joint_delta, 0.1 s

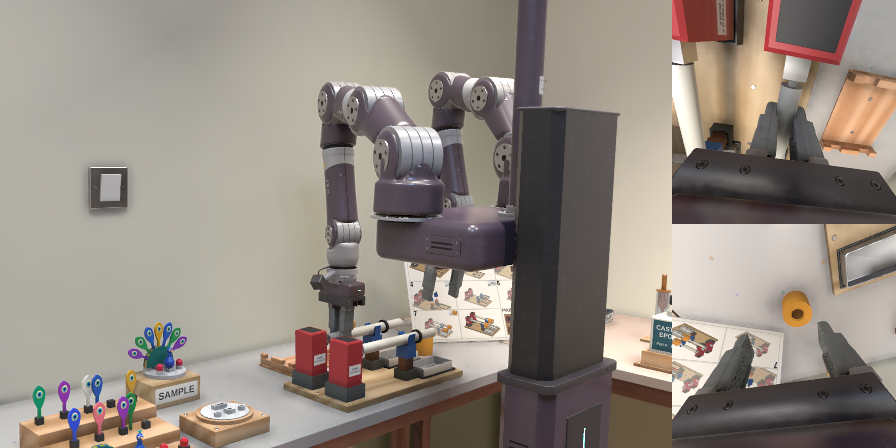R joints 15 37 32 127 -2 -27 -3, 315 -254 156, 20 -3 -98, 17 99 0, 76. L joints -21 58 12 122 -1 -13 -69, 316 89 103, 1 0 -100, 100 0 1, 19. Torso joints 851. Base. Camera -815 1224 509, 71 -70 -10, -70 -71 2

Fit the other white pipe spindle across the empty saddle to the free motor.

R497499500501503500500500 L521497506505506494472481 B500500500
